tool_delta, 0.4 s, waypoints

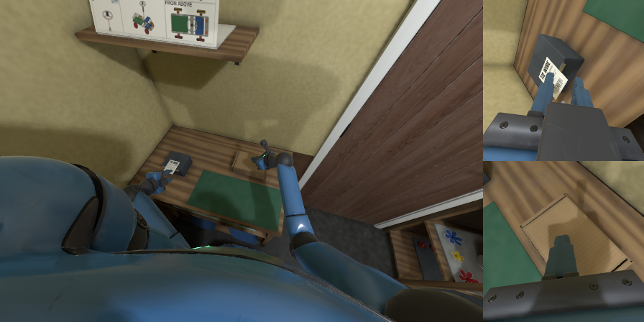R 67 712 490, -49 71 52, 72 -1 69, 0. L -360 705 392, 18 66 73, 7 73 -68, 30. Base. Head 14 56. Camera 825, 0 83 56, 100 0 0

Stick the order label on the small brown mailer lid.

R500500501500500500500 L458501495515497522500 B500500500
